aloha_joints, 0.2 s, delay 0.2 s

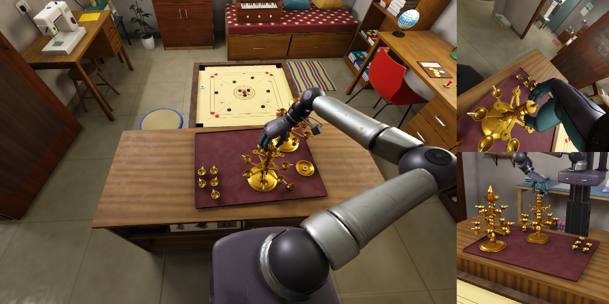R joints 66 77 80 90 140 -74 93, 488 -79 1063, 1 0 -100, -16 99 0, 32, tips 15 23 124, 24 71 125, 6 71 125, -10 41 61, -22 40 55. Torso joints 841. Base. Head -6 54. Camera 15 144 1717, 58 -6 -81, -10 -100 0
[1.160, 1.350, 1.388, 1.572, 2.450, -1.295, 1.628, 0.34, 0.015, 0.023, 0.124, 0.024, 0.071, 0.125, 0.006, 0.071, 0.125, -0.010, 0.041, 0.061, -0.022, 0.040, 0.055, 0.841, 0.000, 0.000, 0.000, -0.099, 0.951]

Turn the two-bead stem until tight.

[0.859, 1.379, 1.373, 1.350, 2.296, -1.847, 0.891, 0.35, 0.015, 0.023, 0.124, 0.024, 0.071, 0.125, 0.006, 0.071, 0.125, -0.010, 0.041, 0.065, -0.021, 0.040, 0.058, 0.841, 0.000, 0.000, 0.000, -0.099, 0.950]
